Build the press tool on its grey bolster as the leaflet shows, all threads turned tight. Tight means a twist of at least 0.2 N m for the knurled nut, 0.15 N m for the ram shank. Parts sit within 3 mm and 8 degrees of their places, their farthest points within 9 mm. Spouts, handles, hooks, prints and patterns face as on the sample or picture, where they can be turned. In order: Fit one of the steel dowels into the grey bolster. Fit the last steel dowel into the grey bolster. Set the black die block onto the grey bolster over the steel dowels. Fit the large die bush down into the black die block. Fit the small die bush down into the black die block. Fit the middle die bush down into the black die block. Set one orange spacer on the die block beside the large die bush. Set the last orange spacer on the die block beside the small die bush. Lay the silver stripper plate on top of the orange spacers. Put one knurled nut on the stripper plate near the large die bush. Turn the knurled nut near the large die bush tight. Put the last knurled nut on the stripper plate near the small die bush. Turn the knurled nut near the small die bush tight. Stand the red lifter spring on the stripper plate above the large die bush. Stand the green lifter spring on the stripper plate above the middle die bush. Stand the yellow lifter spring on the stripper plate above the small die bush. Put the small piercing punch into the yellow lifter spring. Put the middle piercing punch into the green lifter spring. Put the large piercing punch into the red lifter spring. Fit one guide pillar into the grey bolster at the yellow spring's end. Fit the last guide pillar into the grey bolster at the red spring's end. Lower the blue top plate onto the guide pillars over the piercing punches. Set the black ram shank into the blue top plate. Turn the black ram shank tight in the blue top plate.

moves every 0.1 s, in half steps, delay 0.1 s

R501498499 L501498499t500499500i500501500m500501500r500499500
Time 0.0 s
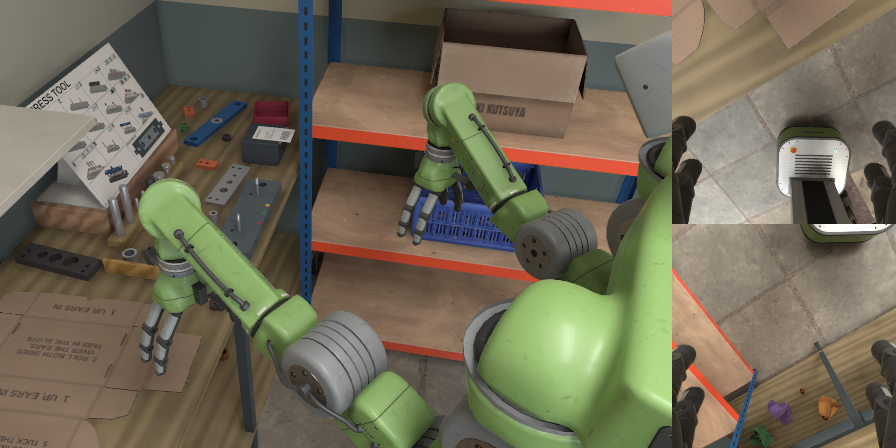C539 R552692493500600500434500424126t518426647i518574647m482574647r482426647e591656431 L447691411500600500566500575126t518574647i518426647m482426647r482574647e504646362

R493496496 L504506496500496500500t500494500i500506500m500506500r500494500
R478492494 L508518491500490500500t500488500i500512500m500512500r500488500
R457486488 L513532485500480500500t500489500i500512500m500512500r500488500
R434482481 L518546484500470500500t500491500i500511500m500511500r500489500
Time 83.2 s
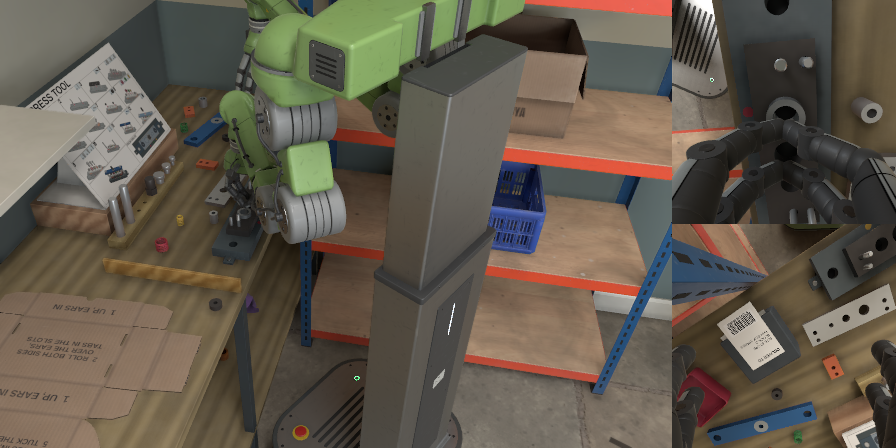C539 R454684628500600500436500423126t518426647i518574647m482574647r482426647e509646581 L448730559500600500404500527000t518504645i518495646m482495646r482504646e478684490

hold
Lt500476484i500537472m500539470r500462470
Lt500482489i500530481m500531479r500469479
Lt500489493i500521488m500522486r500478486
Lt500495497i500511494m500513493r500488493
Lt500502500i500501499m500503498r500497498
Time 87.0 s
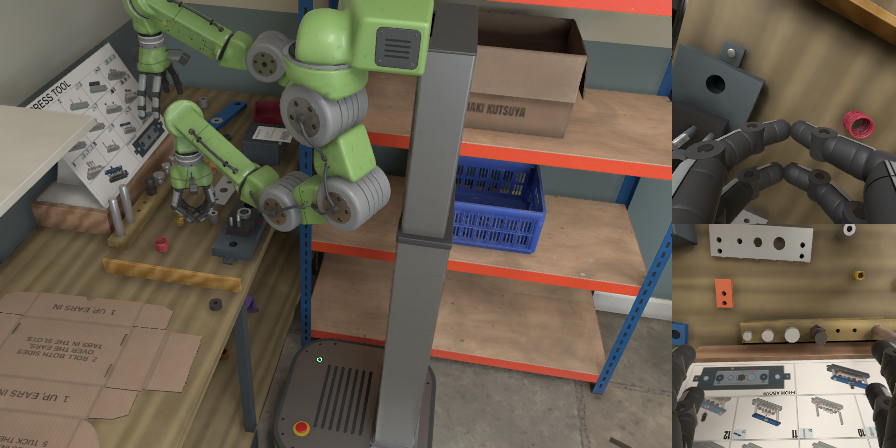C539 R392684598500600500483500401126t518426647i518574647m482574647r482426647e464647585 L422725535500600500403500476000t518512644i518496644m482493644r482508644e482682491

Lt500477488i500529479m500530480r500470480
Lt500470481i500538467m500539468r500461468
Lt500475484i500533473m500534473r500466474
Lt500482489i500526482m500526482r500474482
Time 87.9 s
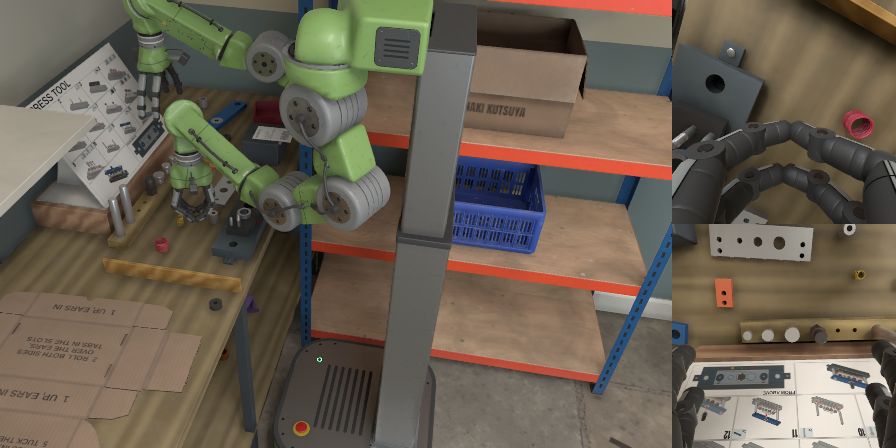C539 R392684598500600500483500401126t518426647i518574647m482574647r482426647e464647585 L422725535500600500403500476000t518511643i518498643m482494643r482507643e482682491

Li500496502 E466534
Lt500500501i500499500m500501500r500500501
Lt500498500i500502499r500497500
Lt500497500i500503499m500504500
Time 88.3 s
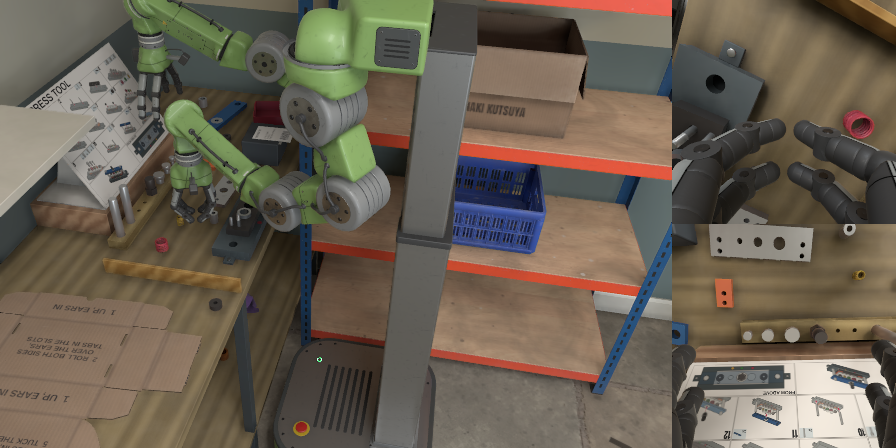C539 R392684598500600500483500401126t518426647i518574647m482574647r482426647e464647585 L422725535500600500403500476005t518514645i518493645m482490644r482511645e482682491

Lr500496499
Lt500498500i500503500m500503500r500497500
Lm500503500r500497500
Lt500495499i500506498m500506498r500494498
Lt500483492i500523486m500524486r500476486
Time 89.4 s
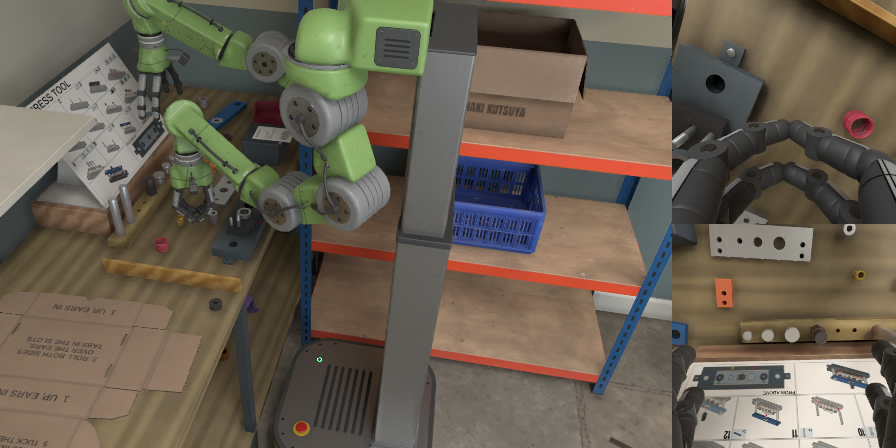C539 R392685597500600500483500401126t518428647i518572647m482572647r482428647e464647585 L422725535500600500403500476000t518510645i518497645m482494645r482507645e482682490

R524532469500488500500t500511500i500489500m500489500r500511500 L509494458i500499500m500499500
R537548455500482500500t500509499i500489499m500489499r500511499 L512490443t500494497i500509495m500510495r500490495
R544562444500480500500t500506500i500489500m500489500r500511500 L512492443t500480490i500526483m500526483r500473483
R548570437500478500500t500505500i500489500m500489500r500511500 L509492454t500471481i500538468m500538468r500462469
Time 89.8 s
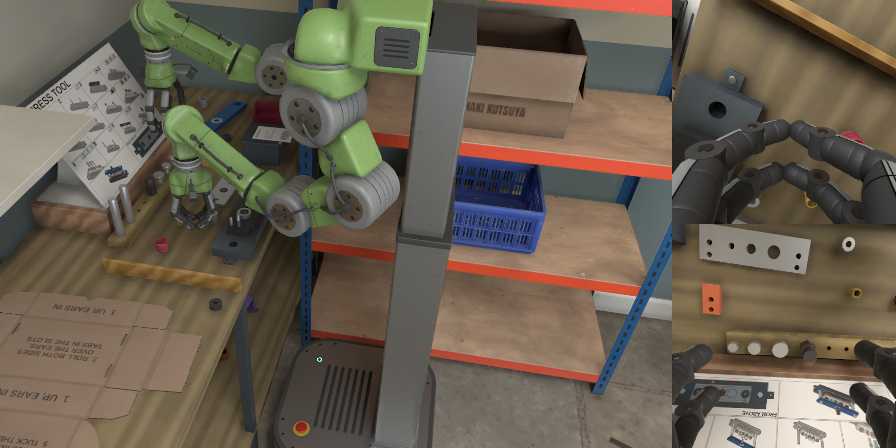C539 R399695589500600500495500400100t518441647i518557647m482557647r482443647e472656581 L424724525500600500403500476000t518509644i518499643m482495643r482506643e487681485

R550574436500476500500t500506500i500488500m500488500r500512500 L505496472t500478487i500530478m500530478r500470478
R548574437500474500500t500507500i500489500m500489500r500511500 Lt501486491i500521486m500521486r500479486
R548574437499476498500t500508500i500489500m500489500r500511500 Lt501492495i500512492m500512493r500488493
R548574437499476498500t500508500i500488500m500488500r500512500 L501498502t500499499i500503499m500503499r500497499
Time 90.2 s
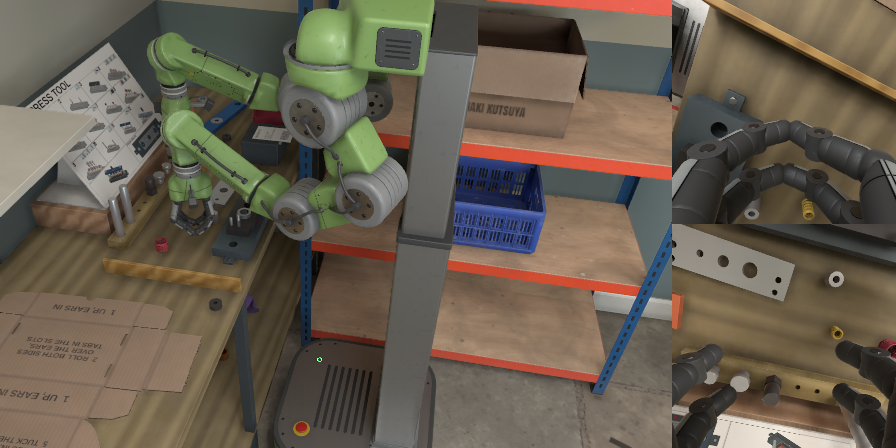C539 R409710575500600501513501401078t518449647i518544647m482544647r482456647e483669576 L424723521500600500403500476000t518509643i518499643m482495643r482505643e488681484

R550574436500476500500t500508500i500488500m500488500r500512500 Lt500505501i500495502m500495502r500505502
R550572436498476501500t500509500i500488500m500488500r500512500
R544572446498478501500t500509500i500495500m500495500r500505500 Lt500503501
R533574459500484500500t500511500i500495500m500495500r500505500 Lt500487494i500517490m500518490r500482490
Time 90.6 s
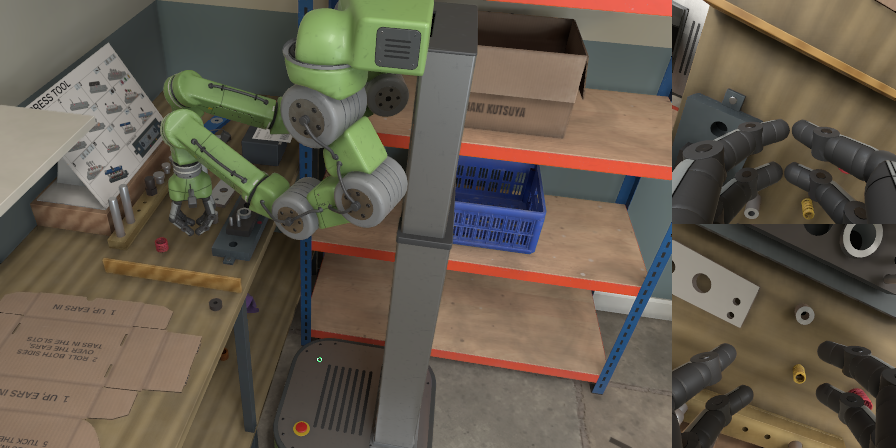C539 R419726562499600500530501405055t518460647i518531647m482531647r482469647e494679573 L424723521500600500403500476003t518514644i518495644m482491644r482509644e488681484

R521566475499490498500t500512500i500496500m500496500r500504500 Lt500474486i500533475m500535476r500466476
R510550490t500504499i500491498m500491498r500509498 Lt500471482i500536469m500537470r500463470
R504530498t500515496i500474492m500474492r500526492 Lt500479487i500528479m500529479r500471479
Rt500501500i500498500m500498500r500502500e500518500 Lt500486492i500520487m500520487r500479487e500498500
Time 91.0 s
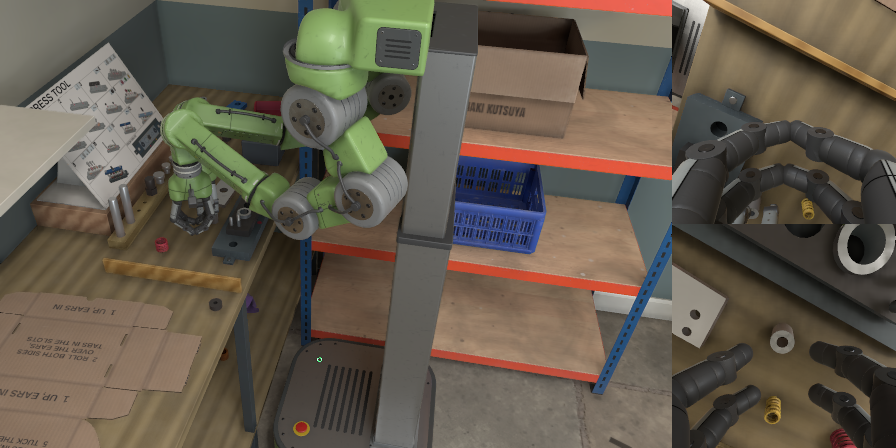C539 R421738559501600500534500406033t518472646i518520645m482520645r482480645e496684573 L424723521500600500403500476000t518508643i518499642m482496642r482505642e488681484

Rt500513497i500489496m500489496r500511496 Lt500493496i500511494m500512494r500488494
R502498499t500496502i500514504m500514504r500486504 Lt500500499i500502499m500502499r500497499
Lt500506502i500494504m500494503r500506503
Rt500494502 Li500494503
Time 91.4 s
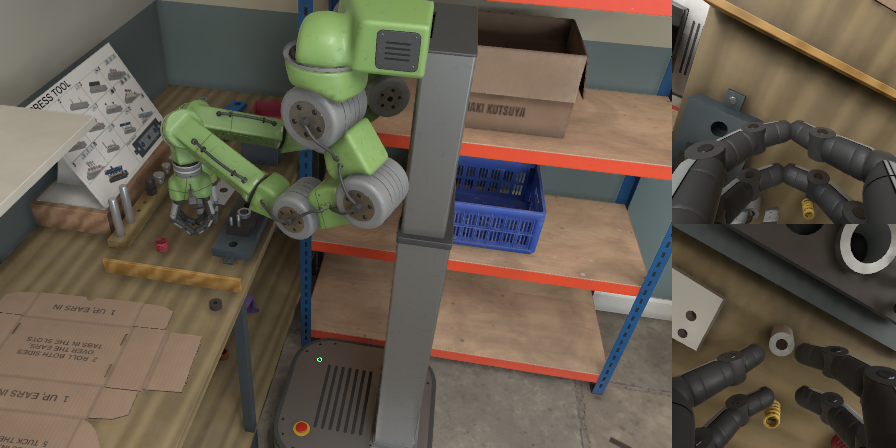C539 R421738559500600500534500406026t518477645i518519645m482519645r482481645e496686573 L424723521500600500403500476000t518511643i518498642m482494643r482506642e488681484

hold
Lt500487494i500517489m500518490r500482490
Lt500473485i500534474m500535475r500465475
Lt500470481i500537468m500538468r500462469
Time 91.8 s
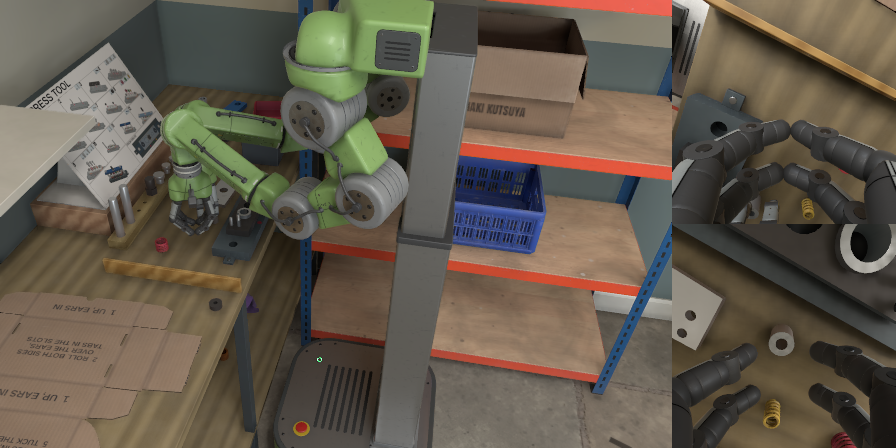C539 R421738559500600500534500406038t518473647i518527647m482527647r482473647e496686573 L424723521500600500403500476000t518509643i518499641m482495642r482505642e488681484

Lt500479488i500528480m500529479r500472480
Lt500486492i500520488m500520487r500480488
Lt500493496i500511494m500512494r500489494
Lt500500499i500502500m500502500r500498500
Lt500506502i500494503m500494503r500506503
hold
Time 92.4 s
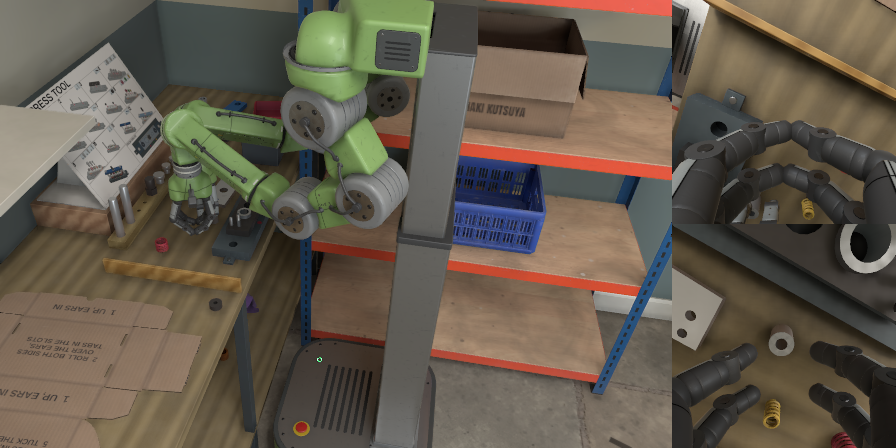C539 R421738559500600500534500406038t518473647i518527647m482527647r482473647e496686573 L424723521500600500403500476000t518512643i518498643m482493643r482507643e488681484

Lm500496502
Lt500487494i500517490m500518490r500483490
Lt500473485i500534475m500535475r500465476
Lt500470481i500537469m500538469r500463470
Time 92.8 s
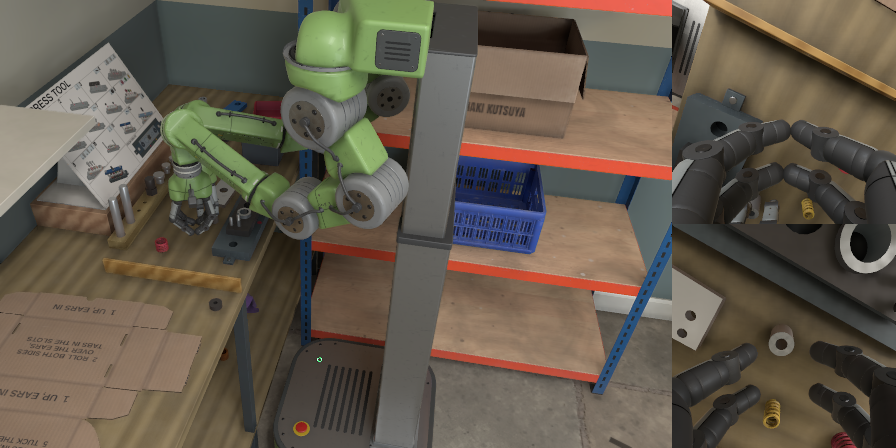C539 R421738559500600500534500406038t518473647i518527647m482527647r482473647e496686573 L424723521500600500403500476000t518510643i518499642m482495642r482506642e488681484

Lt500478487i500528479m500529479r500471480
Lt500485492i500520487m500521487r500480488
Lt500492496i500512493m500513493r500488494
Lt500499499i500503499m500504498r500498499
Lt500506502i500494504m500494503r500506504
Lm500495503r500506503
Lt500502501i500497502m500498502r500502502
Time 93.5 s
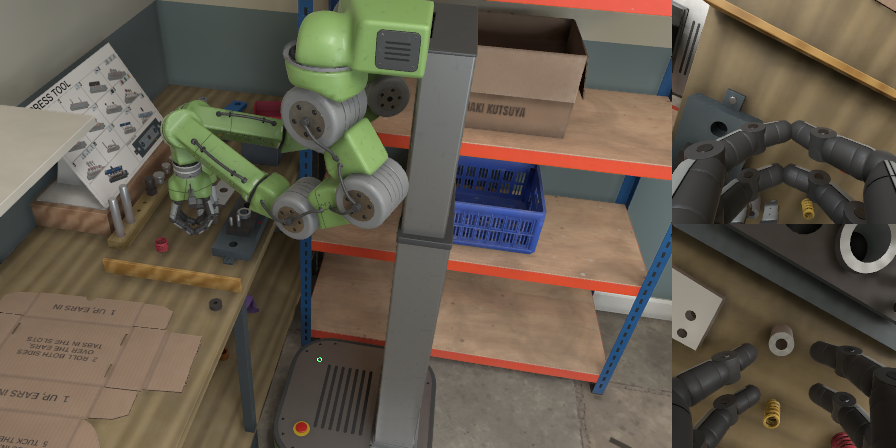C539 R421738559500600500534500406038t518473647i518527647m482527647r482473647e496686573 L424723521500600500403500476000t518512643i518498643m482493642r482507642e488681484

Lt500486493i500518488m500520489r500481489
Lt500473484i500535473m500536474r500464474
Lt500473483i500535470m500536471r500464471
Lt500481489i500526481m500527481r500473481
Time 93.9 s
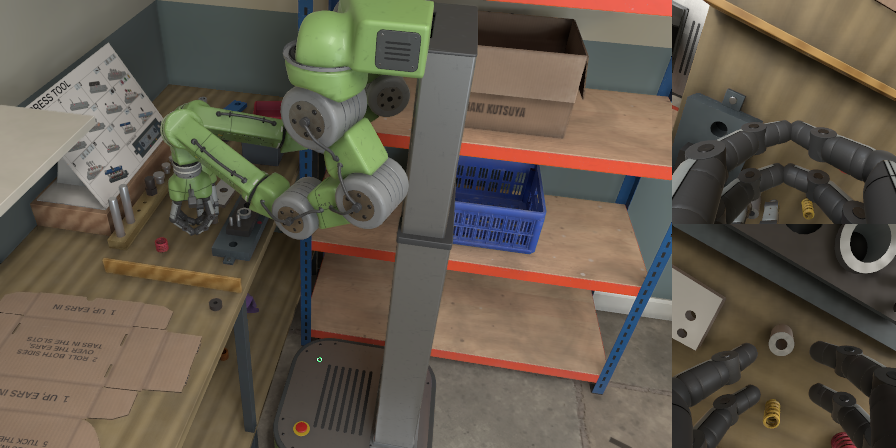C539 R421738559500600500534500406038t518473647i518527647m482527647r482473647e496686573 L424723521500600500403500476000t518509642i518499642m482495642r482505642e488681484

Lt500487493i500518488m500519488r500481488
Lt500494497i500509495m500511495r500490495
Lt500501500i500500501m500501500r500499500
Lt500506502i500493504m500494503r500506503
Lt500506502
Lt500502501i500497501m500498501r500502501
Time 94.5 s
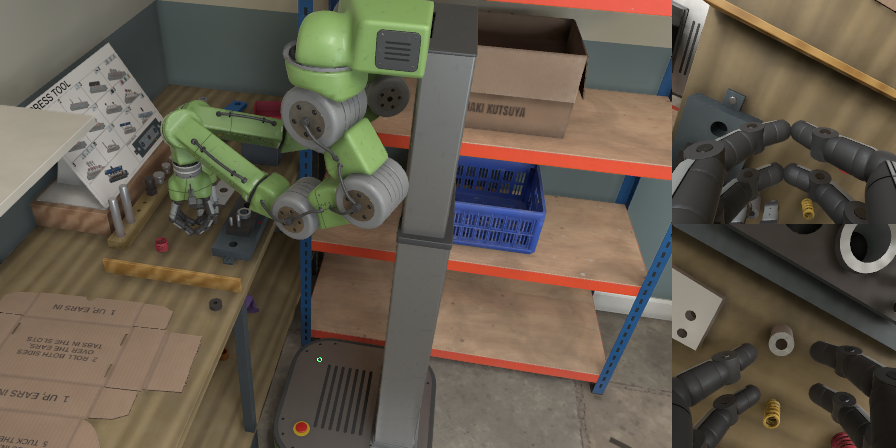C539 R421738559500600500534500406038t518473647i518527647m482527647r482473647e496686573 L424723521500600500403500476004t518514644i518494645m482491644r482509644e488681484

Lt500486493i500519488m500520489r500480489
Lt500472484i500535472m500536474r500464474
Lt500472482i500536469m500537470r500463470
Lt500479488i500528479m500530478r500471479
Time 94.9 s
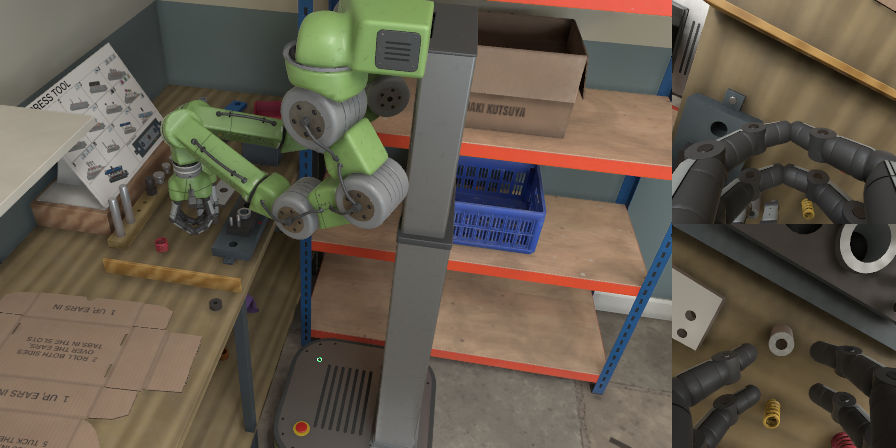C539 R421738559500600500534500406038t518473647i518527647m482527647r482473647e496686573 L424723521500600500403500476000t518509642i518499641m482495642r482505641e488681484

Lt500486492i500520487m500522486r500479487
R503504501t500504500i500495500m500495500r500505500 Lt500493496i500512493m500513492r500487493
R501514502t500505500i500494500m500494500r500506500 Lt500500499i500503499m500504498r500497498
R501522502t500505500i500494500m500494500r500506500 Lt500506502i500493504m500495503r500506503
R501524502t500505500i500494500m500494500r500506500 Lt500506502m500495503
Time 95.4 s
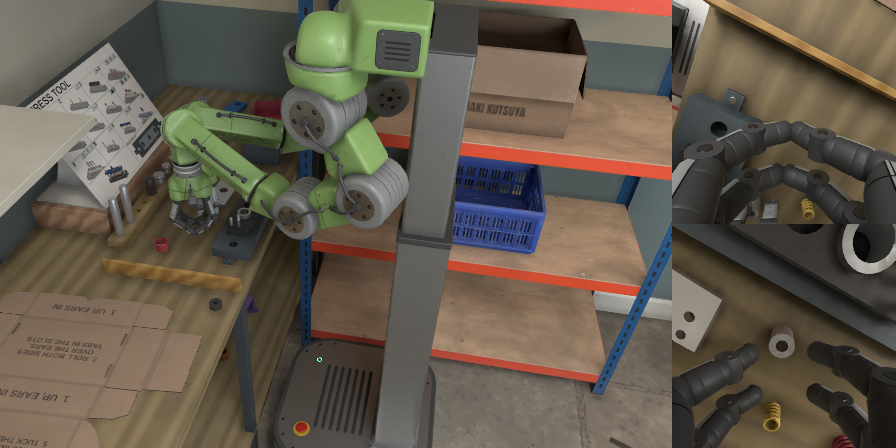C539 R421739559500600500534500406032t518476647i518524647m482524647r482476647e496686573 L424723521500600500403500476000t518510642i518499641m482494642r482506642e488681484

R501518502t500505500i500494500m500494500r500506500 Li500494503
R502510499t500505500i500494500m500494500r500506500 Lt500491497i500511494m500512494r500488494
R502502499t500505500i500494500m500494500r500506500 Lt500476489i500530479m500531480r500469481
Rt500501500i500499500m500494500r500506500 Lt500469481i500539467m500539468r500461469
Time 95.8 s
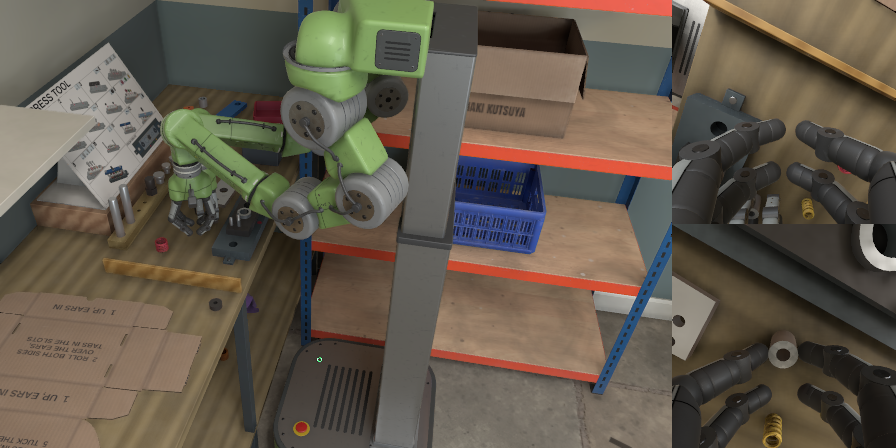C539 R421744559500600500534500406019t518482647i518517647m482516647r482484647e497688573 L424723521500600500403500476000t518511642i518498642m482494643r482506642e488681484

Rt500499500i500499499m500494500r500506500 Lt500478487i500530477m500532477r500468478
Rm500494500r500506500 Lt501485491i500522485m500524484r500477485
Rm500494499r500506499 Lt501492495i500514492m500515491r500486492
Rm500494500r500506500 Lt500499499i500504498m500506497r500495498
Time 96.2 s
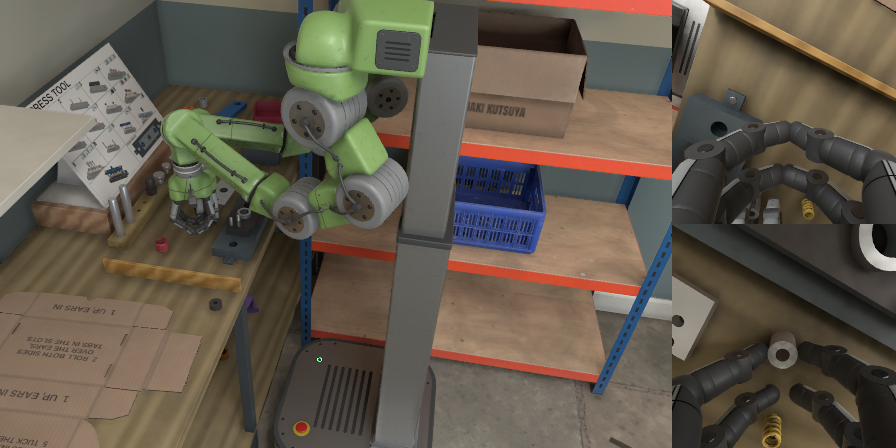C539 R421744559500600500534500406020t518481647i518517647m482510647r482490647e497688573 L424723521500600500403500476000t518509642i518499641m482495642r482505641e488681484

Rt500505498i500494498m500495497r500505497 Lt500505502i500495503m500496502r500504502
Rt500509497i500488496m500490495r500510495 Lt500505502i500493504m500495502r500506503
Rt500513495i500482493m500485491r500515491 Lm500496502
Lt500492496i500511494m500512494r500489494
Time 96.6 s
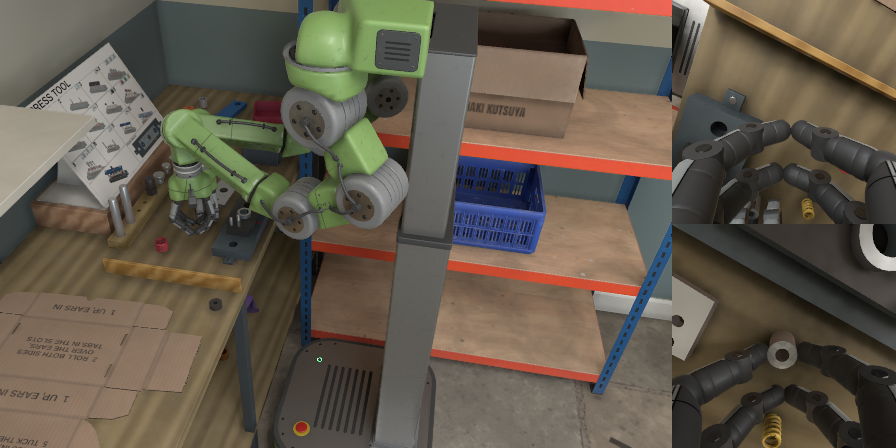C539 R421744559500600500534500406017t518483646i518516646m482506646r482494646e497688573 L424723521500600500403500476002t518513644i518496644m482492644r482508643e488681484

Rm500486493r500514493 Lt500477488i500530479m500530480r500469480
Lt500470482i500539467m500539469r500460469
Lt500478487i500530476m500531477r500468477
Lt500485492i500522485m500524486r500477486
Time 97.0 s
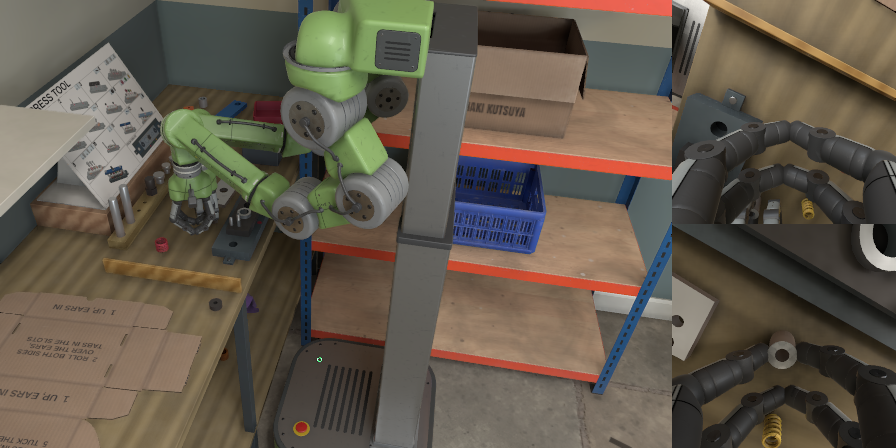C539 R421744559500600500534500406016t518483646i518515646m482505645r482495645e497688573 L424723521500600500403500476000t518508642i518499642m482495641r482505641e488681484

Lt500492496i500514492m500515492r500486492
Lt500499499i500505498m500506498r500495498
Lt500506502i500495503m500497502r500504502
Lt500506502i500494503m500495502r500505502
Lr500504502
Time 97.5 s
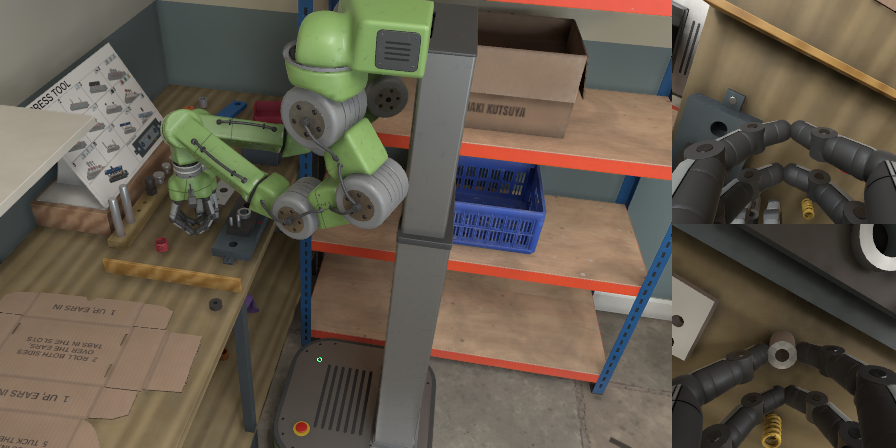C539 R421744559500600500534500406016t518483646i518515646m482505645r482495645e497688573 L424723521500600500403500476000t518512643i518497643m482493643r482507643e488681484

Lt500491496i500511494m500512494r500488494
Lt500477488i500530479m500530481r500470481
Lt500470481i500539467m500538469r500462469
Lt500478487i500530477m500531477r500469477
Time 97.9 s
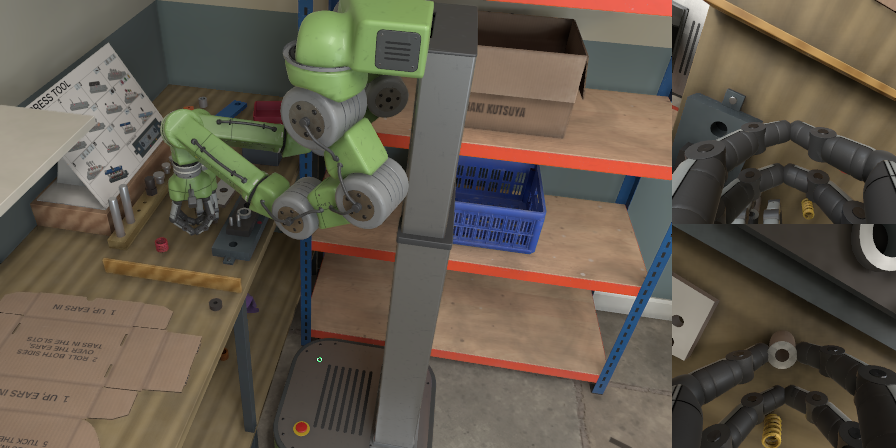C539 R421744559500600500534500406016t518483646i518515646m482505645r482495645e497688573 L424723521500600500403500476000t518509642i518499642m482495642r482505642e488681484

Lt500485492i500522485m500523485r500477485
R502494499 Lt500491496i500514492m500514492r500486492
R502482499 Lt500498499i500505498m500505498r500495498
R508468502501496502500 Lt500505502i500495503m500495502r500505502
R521454509501490502500 Lt500506502i500494503m500494503r500505503
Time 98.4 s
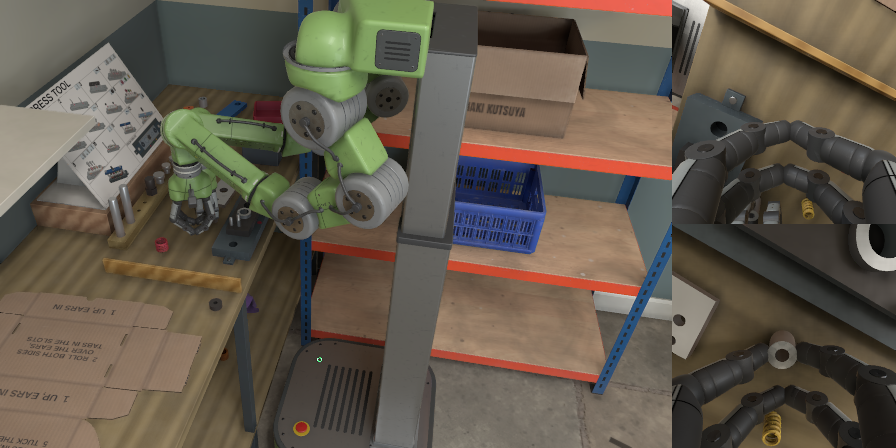C539 R421742559500600500534500406016t518483646i518515646m482505645r482495645e497687573 L424723521500600500403500476000t518510643i518499642m482495642r482506642e488681484

R541448516500482500500
R562444525499472498500 Lt500490496i500513493m500514493r500486493
R577444533501464497500 Lt500476487i500531478m500532479r500468479
R583444535501462497500 Lt500470481i500538467m500539468r500461469
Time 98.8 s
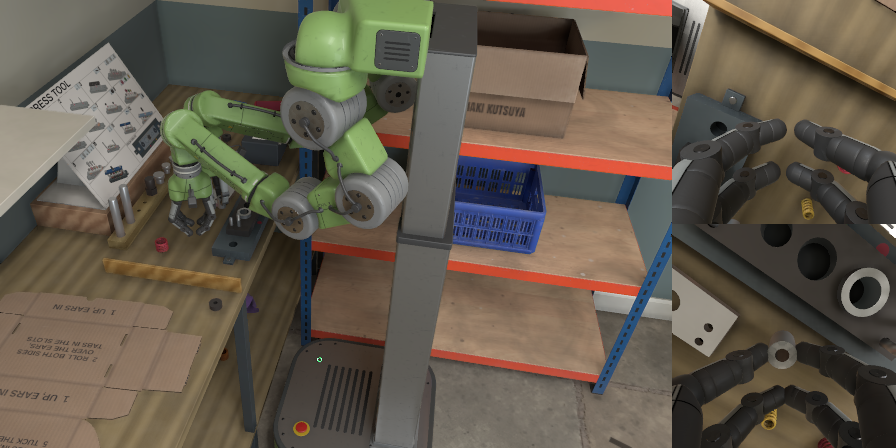C539 R429732562499600500546500411016t518483646i518515646m482505645r482495645e504684574 L424723521500600500403500476001t518513644i518496644m482492643r482508643e488681484

R576462531501466497500 Lt500478487i500529477m500531478r500469478
R562496525501472497500 Lt500485492i500521486m500523486r500478486
R541526516499480498500 Lt500492496i500513493m500514493r500486493
R520536507 Lt500499499i500504498m500505498r500496498
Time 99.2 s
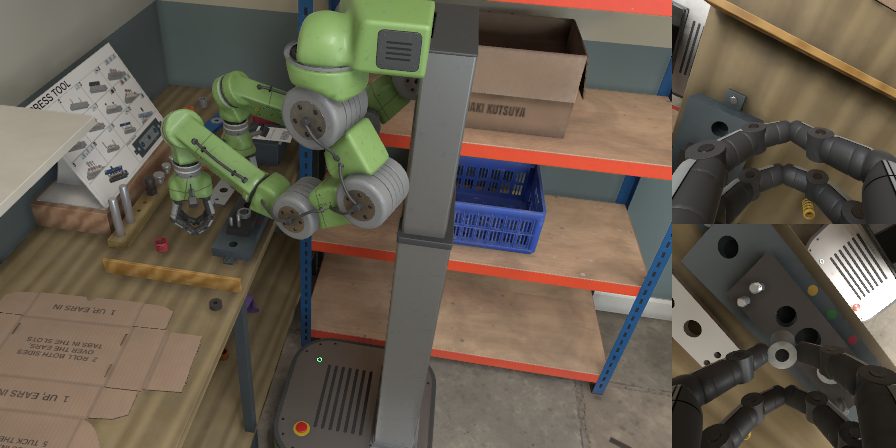C539 R445725569500600500568500426016t518483646i518515646m482505645r482495645e520683576 L424723521500600500403500476000t518509642i518499642m482495642r482505642e488681484

R506528503502496499500 Lt500506502i500494503m500495502r500505502
R502514499 Li500494503m500495502r500505502
Lr500504502
R502498499 Lt500490496i500513493m500514493r500486493
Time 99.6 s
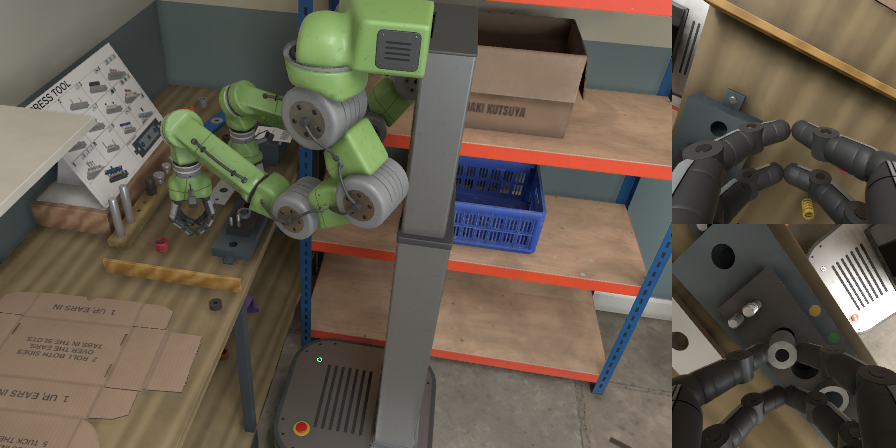C539 R447731570500600500570500429016t518483646i518515646m482505645r482495645e521685577 L424723521500600500403500476004t518514644i518494644m482491644r482509644e488681484

Lt500476487i500531478m500532479r500468479
Lt500470481i500538467m500538469r500462469
Lt500478487i500529478m500530478r500470478
Lt500485492i500521486m500522486r500478486
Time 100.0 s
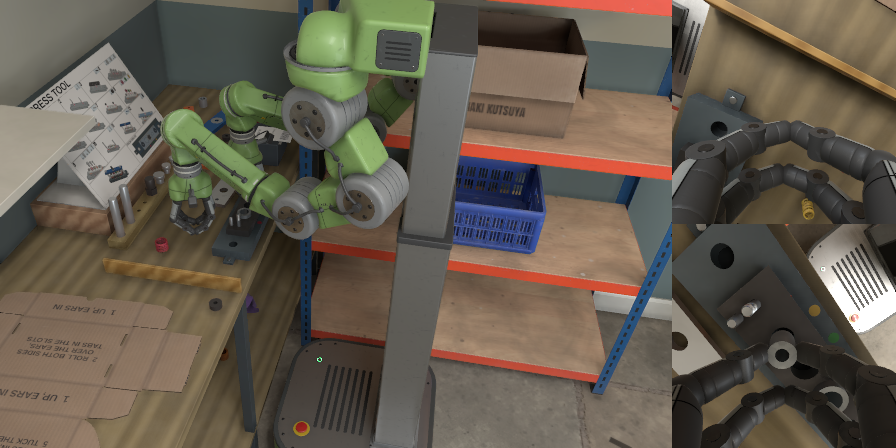C539 R447730570500600500570500428016t518483646i518515646m482505645r482495645e521685576 L424723521500600500403500476000t518509642i518499642m482495642r482505642e488681484

Lt500492496i500513493m500513493r500487493
Lt500499499i500504498m500504498r500496498
Lt500506502i500494503m500494503r500506503
Li500494503
hold
Lt500489495i500515492m500516492r500484492
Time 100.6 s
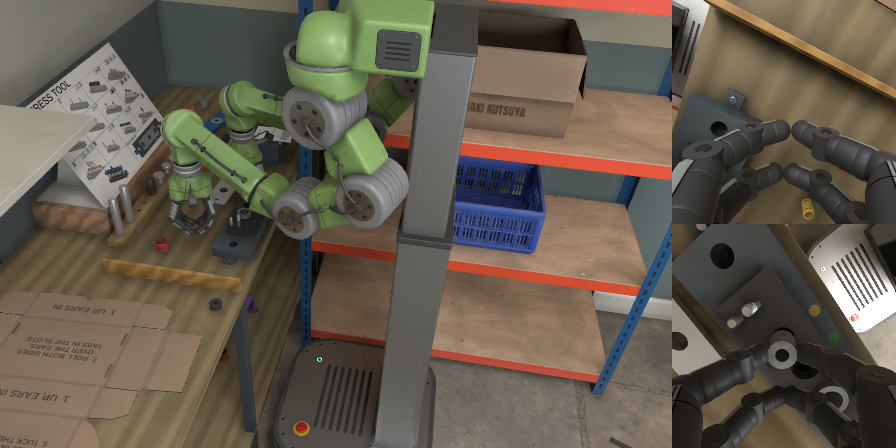C539 R447730570500600500570500428016t518483646i518515646m482505645r482495645e521685577 L424723521500600500403500476004t518514644i518494644m482490644r482510644e488681484

Lt500475486i500533476m500534477r500467477
Lt500470482i500538468m500538469r500462469
Lt500478488i500529478m500530478r500470478
Lt500485492i500521486m500522486r500478486
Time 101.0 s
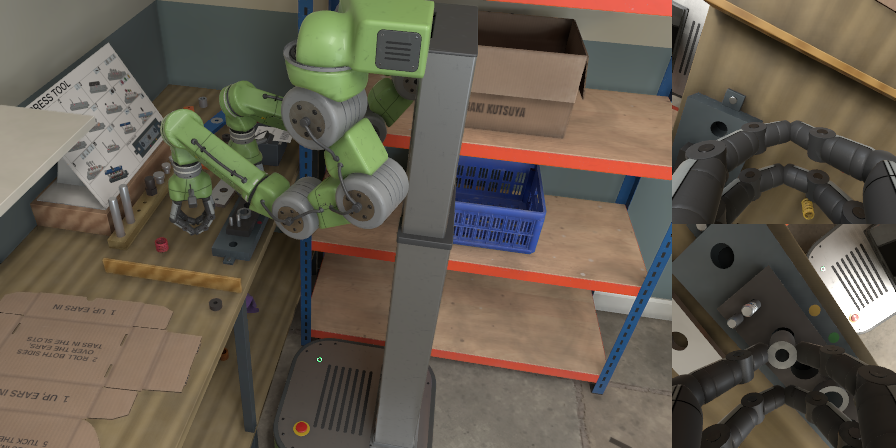C539 R447730570500600500570500428016t518483646i518515646m482505645r482495645e521685577 L424723521500600500403500476000t518509642i518499642m482496641r482505641e488681484

Lt500492496i500513493m500513493r500487493
Lt500499499i500504498m500504498r500496498
Lt500506502i500494503m500494503r500506503
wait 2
Lt500492497i500510495m500511495r500489495
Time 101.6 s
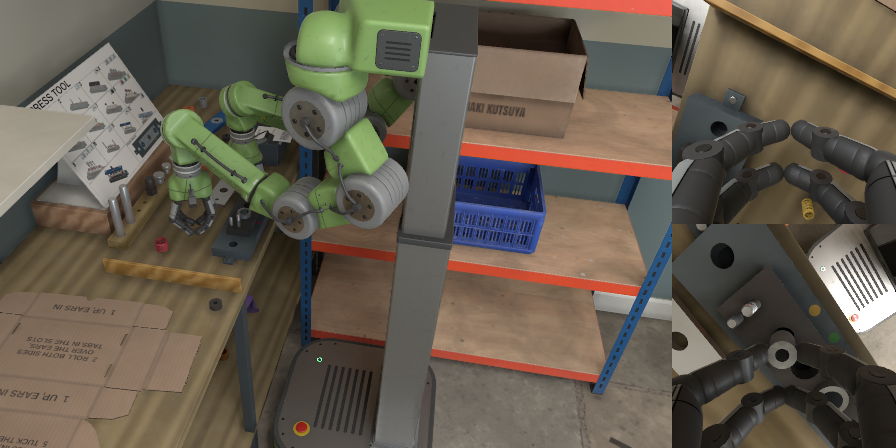C539 R447730570500600500570500428016t518483646i518515646m482505645r482495645e521685577 L424723521500600500403500476002t518513644i518495644m482491644r482509644e488681484

Lt500478489i500529481m500529482r500470482
Lt500470481i500539467m500540468r500460469
Lt500477486i500531475m500532476r500468476
Lt500484491i500523484m500524484r500476484
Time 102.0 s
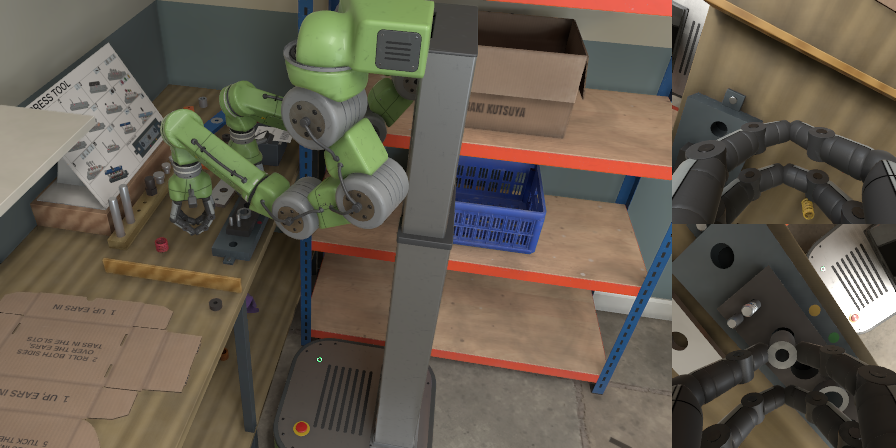C539 R447730570500600500570500428016t518483646i518515646m482505645r482495645e521685577 L424723521500600500403500476000t518509642i518499642m482495642r482505642e488681484

Lt500491495i500515491m500516491r500484491
Lt500498499i500506497m500507497r500494497
Lt500504502i500496503m500497502r500503502
Lt500506502i500494503m500495502r500505502
hold
Lt500493497i500509495m500510495r500490495
Lt500478489i500528481m500528482r500472482
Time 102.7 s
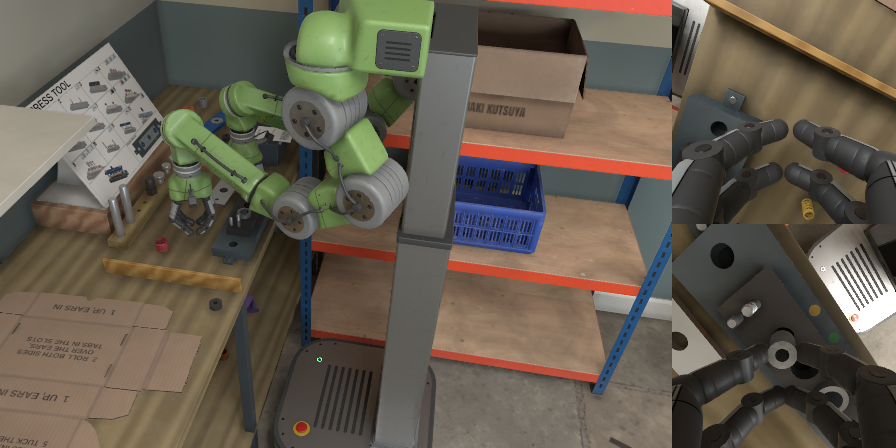C539 R447730570500600500570500428016t518483646i518515646m482505645r482495645e521685577 L424723521500600500403500476005t518515644i518494645m482491644r482509644e488681484

Lt500469481i500539467m500539469r500461469
Lt500477486i500531476m500532476r500468477
Lt500484491i500523484m500524485r500476485
Lt500491495i500515491m500516491r500484492
Lt500497498i500506497m500507497r500494497
Lt500504501i500496502m500497502r500503502
Lt500505502i500493504m500495503r500505503
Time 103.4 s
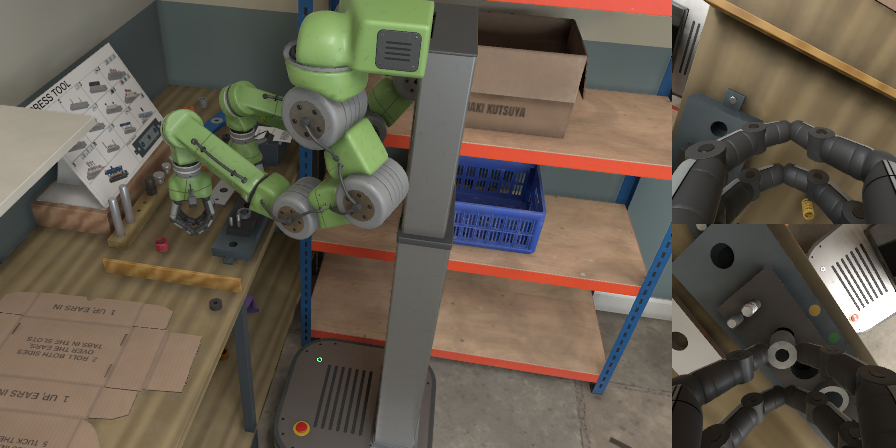C539 R447730570500600500570500428016t518483646i518515646m482505645r482495645e521685577 L424723521500600500403500476000t518510643i518499642m482495642r482506642e488681484

Li500494503
Lt500495498i500507496m500508496r500492496
Lt500480490i500527482m500527483r500473483
Lt500469481i500539467m500540468r500461468
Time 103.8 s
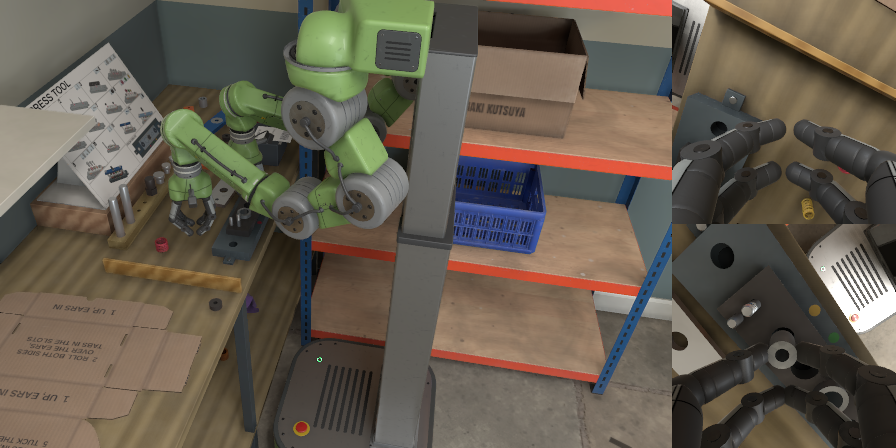C539 R447730570500600500570500428016t518483646i518515646m482505645r482495645e521685577 L424723521500600500403500476000t518511643i518497643m482494643r482506643e488681484

R502500499t500513495i500480491m500483492r500517492 Lt500476486i500531475m500533475r500467475
R502502499t500517493i500475487m500478488r500522488 Lt500483490i500524483m500525483r500475483
R502506499i500474487m500478487r500522487 Lt500490494i500516490m500517490r500483490
R503506501t500518492 Lt500497498i500507497m500508496r500492496
